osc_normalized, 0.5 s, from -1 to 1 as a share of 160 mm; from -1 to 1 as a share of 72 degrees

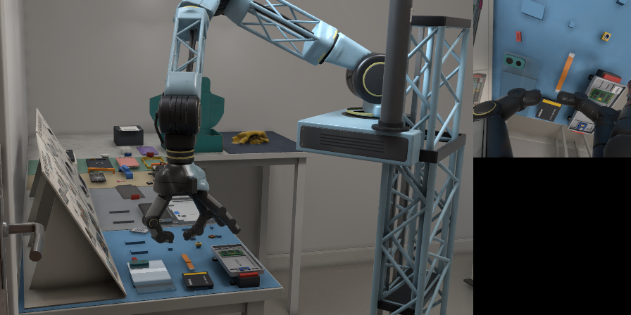R 266 601 872, -1 -1 -100, -45 -90 1, 23, tips 0 -29 157, 30 124 157, 0 18 160, -30 125 157. Base. Camera -504 1652 1336, 50 -84 -21, -85 -52 3

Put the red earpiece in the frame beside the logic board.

[0.214, 0.035, -0.006, -0.003, 0.002, 0.056, 0.82, 0.000, 0.044, 0.003, 0.000, 0.000, 0.000, 0.000, 0.000, 0.000, 0.000, 0.000, 0.000, 0.000, 0.000, 0.000]
